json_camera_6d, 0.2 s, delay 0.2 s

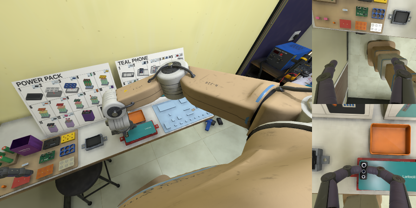R -161 140 644, -13 36 92, 93 -28 24, 9, tips 0 -13 130, 0 12 131. L -423 220 314, 0 65 76, 86 -39 33, 126, tips 0 75 146, 0 -74 147. Base. Head -30 50. Camera 618, 0 -64 -76
{"right": {"position": [-0.161, 0.140, 0.644], "rotation": [-0.346, -0.889, 0.299, 0.929, -0.280, 0.244], "gripper": 0.009, "thumb": [0.000, -0.013, 0.130], "index": [0.000, 0.012, 0.131]}, "left": {"position": [-0.423, 0.220, 0.314], "rotation": [-0.507, -0.659, 0.556, 0.862, -0.387, 0.328], "gripper": 0.126, "thumb": [0.000, 0.075, 0.146], "index": [0.000, -0.074, 0.147]}, "base": [0.000, 0.000, 0.000], "head": [-0.531, 0.868]}

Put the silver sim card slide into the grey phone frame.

{"right": {"position": [-0.154, 0.135, 0.644], "rotation": [-0.324, -0.893, 0.313, 0.938, -0.260, 0.229], "gripper": 0.008, "thumb": [0.000, -0.013, 0.130], "index": [0.000, 0.011, 0.131]}, "left": {"position": [-0.423, 0.220, 0.314], "rotation": [-0.507, -0.658, 0.556, 0.862, -0.387, 0.328], "gripper": 0.126, "thumb": [0.000, 0.075, 0.146], "index": [0.000, -0.074, 0.147]}, "base": [0.000, 0.000, 0.000], "head": [-0.531, 0.868]}
